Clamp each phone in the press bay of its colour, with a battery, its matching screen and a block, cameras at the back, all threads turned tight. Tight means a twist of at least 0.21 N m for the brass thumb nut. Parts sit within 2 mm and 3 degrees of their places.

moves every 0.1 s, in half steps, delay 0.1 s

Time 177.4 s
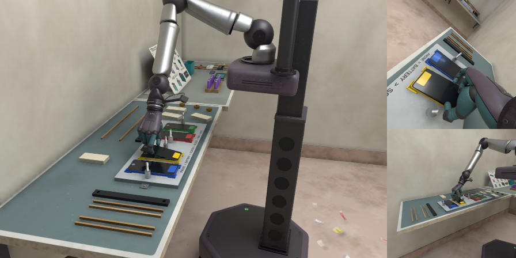C523 R466637518500600501478501403035t515513612i516580613m506545563r489543556l478542551e483514597

hold
hold
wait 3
R500506500502498502500
R498512500502496502500
R498514500
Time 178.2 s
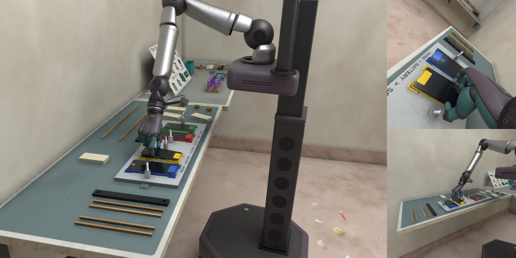C523 R466639518500600501478501402035t515513612i516580613m506545563r489543556l478542551e482516596

R500510500
hold
hold
hold
R502500502500502500500
R502496502
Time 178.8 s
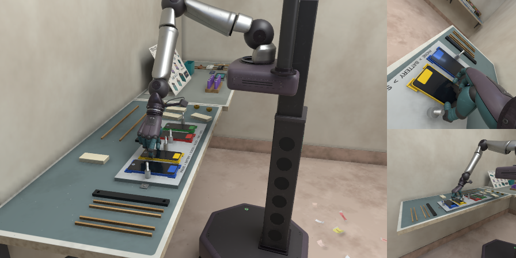C523 R466640517500600501479501402035t515513612i516580613m506545563r489543556l478542551e481517596

hold
R503496504
R503500504
R503502504
R502504502
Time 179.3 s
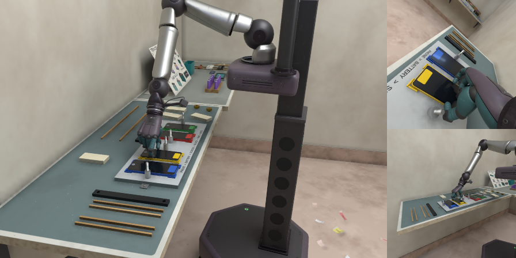C523 R466640518500600501478501402035t515513612i516580613m506545563r489543556l478542551e481517596

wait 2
R502500502
R502498502t500505500i500496500m500499502r500499501l501499501
Rt500501502i500501502m500500506r500499504l500499503
R502494502t499497503i499504503m500498509r500498505l501497506
R502494502i499504504m500499508r500498508l501498506
R502490500t499496502i499505503
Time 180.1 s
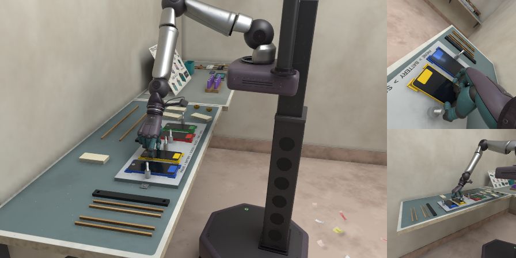C523 R466640518500600501478501402035t515512614i515581615m506543571r490541561l478539556e481517597

R502474500i499506502m500500502
R502452500t500499501l500500502
R504424499i500502500l500500501
R504408501i500499499
R504416501
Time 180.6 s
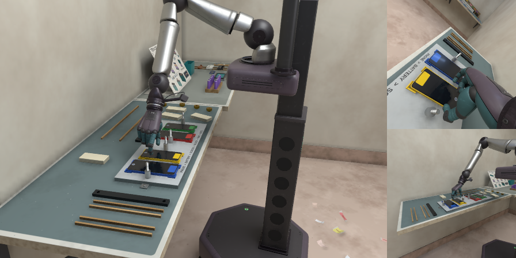C523 R466632518500600501478501402041t515509616i515586618m506543574r490540566l478539559e485507596

R502436502i500499500
R502462502
hold
hold
hold
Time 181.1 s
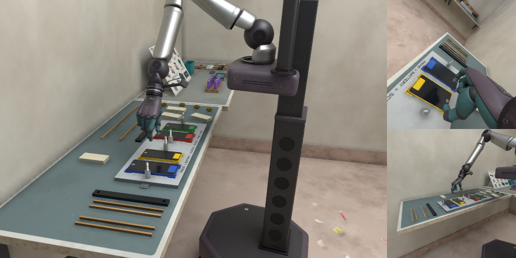C523 R466622518500600501478501402040t515509616i515585617m506543574r490540566l478539559e489500595

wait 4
R502500502
hold
hold
B499504500
R502498502 B498516500
B495531500
B494541500
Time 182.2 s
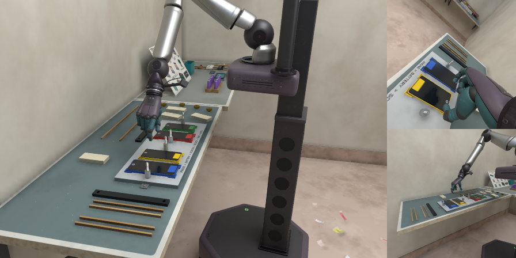C523 R465622516500600501478501402040t515509616i515585617m506543574r490540566l478539559e488500593

B494541501
B496530501
hold
hold
hold
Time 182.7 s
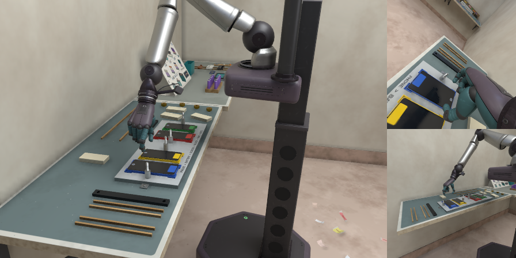C523 R462622498500600502479502402040t515509616i515585617m506543574r490540566l478539559e485500577

hold
hold
hold
hold
hold
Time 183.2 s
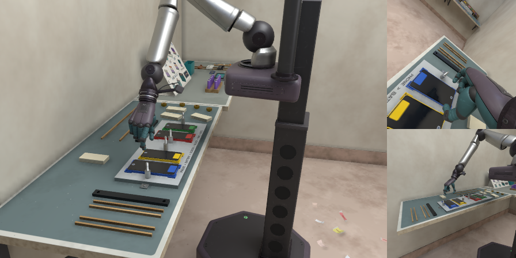C523 R462622499500600501479501402040t515509616i515585617m506543574r490540566l478539559e485500577

hold
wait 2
Rt501497503i501503503m500500506
Rt504490506i504510507m499504523
Rt499485507i506515507m498527543
Rt497485504i506513504m499552543
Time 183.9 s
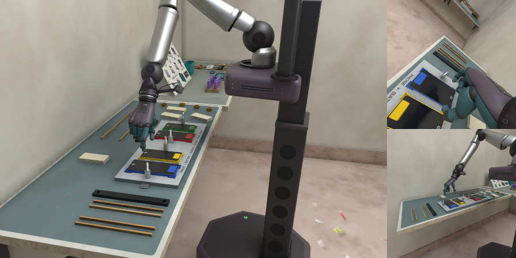C523 R462622500500600501478501402052t517502621i517593623m506544591r490540566l478539559e485500577

Rt499489501i505506501m500557524
Ri503504499m502533505
Rt501498499m502515499
Rt500499500
hold
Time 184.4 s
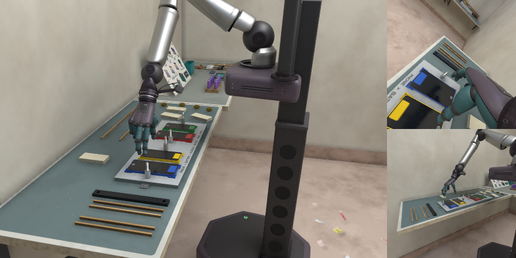C523 R462622500500600501478501402096t515489623i523605624m506604625r490540566l478539559e485500577

hold
Rm500501500
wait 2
R483498507t500517501i500484501m500487500
R460498514
R426498525t500514500i500487500m500488500
R399500535t500506500i500495500m500488500
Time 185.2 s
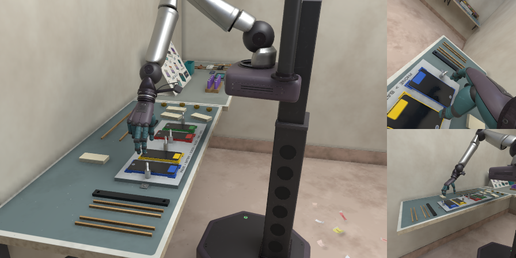C523 R459622501500600501479501402075t515503624i523591625m507594625r490540566l478539559e485501577

R374500542500498500500t500507500i500494500m500489500
R360500545i500494500m500495500
R355504548t500504500i500498500
R355508548498498502500t500513499i500495500m500495499r500500498l500500499
R357522547t500504500i500497500m500497500r501500500l501500500e467580486
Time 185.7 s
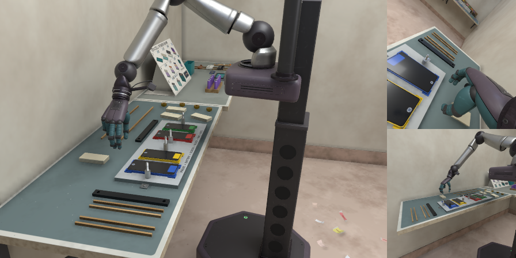C523 R433622508500600501479501402058t515511624i523583625m507584625r490540566l478539559e480509578

R364534546t500498500i500499500m500499500r500500501
R391550536r500500501l500500501
R422558526
R457554517
R480540510
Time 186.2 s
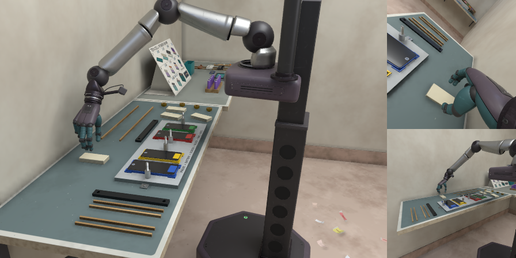C523 R410631515500600500480500402055t515512624i523582625m507582625r490540566l478539560e475526575

hold
R500510502
R502502500500500500500
R502500500
hold
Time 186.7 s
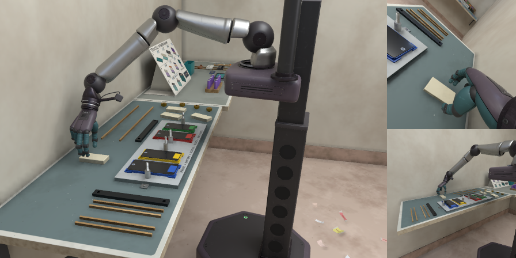C523 R408635516499600501480500402055t515512624i523582625m507582625r490540566l478539560e474530574

R502498502
hold
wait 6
R500516502498504500500
R500532500498506500500
R500538502498506500500
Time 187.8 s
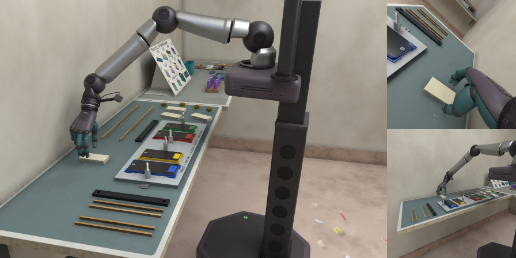C523 R408637516500600500479500402055t515512624i523582625m507582625r490540566l478539560e474531574

R502534500
R502522500
R502514500
R502506502
hold
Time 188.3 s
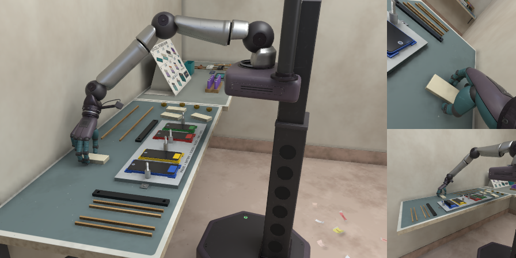C523 R408642516500600500477500403055t515512624i523582625m507582625r490540566l478539560e473535574

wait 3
Rt500506500i500495500m500495500
hold
Ri500495500m500495500
Rt500504500i500495500m500495500
Rt500503500i500495500m500496500
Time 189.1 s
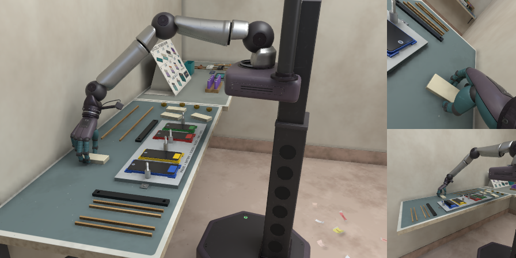C523 R408642516500600500477500403044t515517624i523576625m507577625r490540566l478539560e473535574

Rt500499500i500495500m500496500
Rt500502500i500499500m500499500
Rt500509499i500498499m500498499r500500498l501500498
Rt501516498i500496499m500496499r500500497
Ri500494499m500495499r500500497l501501497
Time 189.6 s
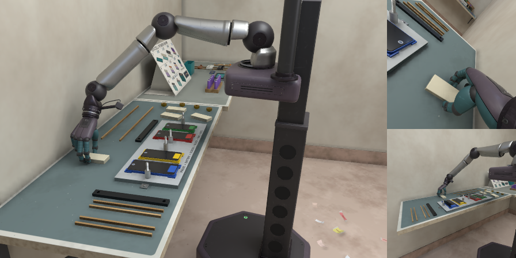C523 R408642516500600500477500403041t515519624i524574625m507574625r490540565l479539559e473535574

Rt501514497i499492499m499492498r500500497
Rr500500497l501500497
Rr500500497l500500498
Rr500500497l500500498
Rt501515498r500501497l500500498
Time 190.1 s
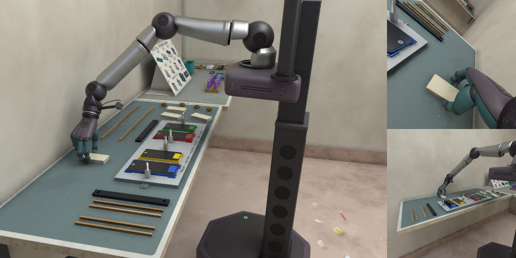C523 R408642516500600500477500403039t515519624i523574625m506573625r490540561l479539555e473535574

hold
Rr500501498l500501498
R506488499
R510468498
R531450490t501515497r500501499l500501499
